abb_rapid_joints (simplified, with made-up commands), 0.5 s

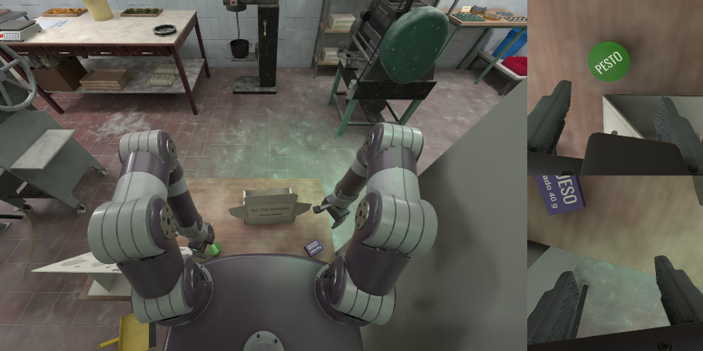R joints 17 31 41 102 -1 5 46, 342 -280 133, 1 0 -100, 89 46 1, 73. L joints 12 25 54 118 0 -17 -112, 233 223 121, 2 0 -100, -98 19 -2, 82. Torso joints 886. Base. Head 0 54. Camera -4 -4 912, 59 0 -81, 0 -100 0
T_ROB_R: MoveAbsJ [16.9,31.3,41.0,102.4,-0.6,5.1,46.1], v10, fine, tool0;
T_ROB_R: g_MoveTo 73.4;
T_ROB_L: MoveAbsJ [11.6,25.0,53.5,118.4,-0.2,-17.3,-112.3], v10, fine, tool0;
T_ROB_L: g_MoveTo 82.0;
Set_torso [886.3];
Set_base [0.0,0.0,0.0];
Set_head [0.0,54.4];

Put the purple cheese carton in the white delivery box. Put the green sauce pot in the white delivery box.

T_ROB_R: MoveAbsJ [17.0,31.1,41.1,102.7,-0.6,4.8,45.9], v30, fine, tool0;
T_ROB_L: MoveAbsJ [11.6,24.8,53.7,118.6,-0.2,-17.6,-112.3], v30, fine, tool0;
Set_base [2.4,0.0,0.0];
Set_head [-0.1,54.3];
